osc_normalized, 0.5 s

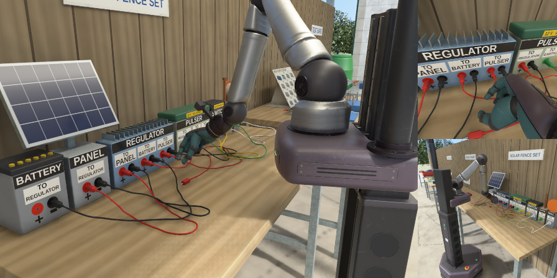R 452 -182 69, 44 36 -82, 62 -78 -1, 14, tips 15 26 124, 15 67 125, 6 43 74, -9 40 66, -21 39 59. Base. Camera 174 799 425, 18 -94 -27, -98 -19 0

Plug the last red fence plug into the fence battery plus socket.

[-0.135, 0.020, -0.020, 0.010, -0.005, 0.523, 0.71, 0.000, 0.000, 0.000, 0.000, 0.000, 0.000, 0.000, 0.000, 0.000, 0.000, 0.000, 0.000, 0.000, 0.000, 0.000, 0.000, 0.000, 0.000]
